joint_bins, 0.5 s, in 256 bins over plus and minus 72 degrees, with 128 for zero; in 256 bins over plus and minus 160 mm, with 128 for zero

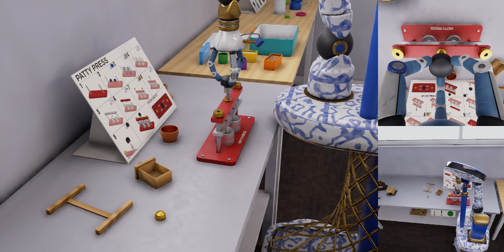R joints -21 6 16 117 -2 58 -23, 352 210 211, -1 -1 -100, 50 87 -1, 40, tips 0 -27 146, 24 14 146, -26 14 146. Torso joints 575. Base. Camera 59 1421 669, 30 -84 -45, -95 -32 -3

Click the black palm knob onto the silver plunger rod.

128 129 128 130 128 125 128 46 128 128 128 128 128 128 128 128 128 128 128 128 128
